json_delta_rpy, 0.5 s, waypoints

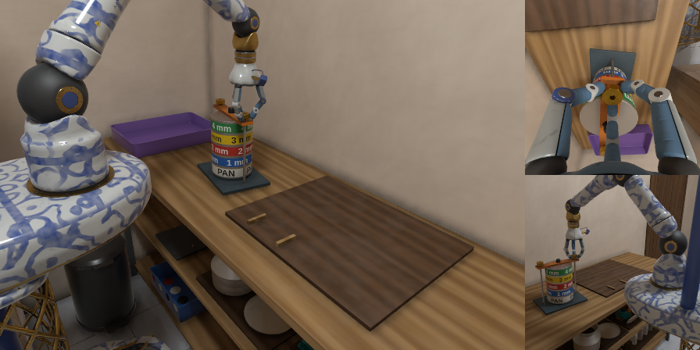R 568 27 247, 0 0 -100, -74 68 0, 29, tips 0 -21 146, 20 11 147, -20 11 147. Base. Camera -156 -725 553, 66 61 -43, 69 -72 3

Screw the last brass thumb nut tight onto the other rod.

{"arm": {"position": {"x": -1.3, "y": -0.4, "z": -0.1}, "rotation": {"roll": 0.0, "pitch": 0.0, "yaw": -26.9}, "grip": 0.07, "thumb": {"thumb_x": 0.0, "thumb_y": 15.8, "thumb_z": -8.1}, "index": {"index_x": -21.7, "index_y": -12.7, "index_z": -12.5}, "middle": {"middle_x": 22.4, "middle_y": -12.8, "middle_z": -13.4}}, "base": {"forward": 0.0, "left": -0.2, "turn_left": 0.0}}
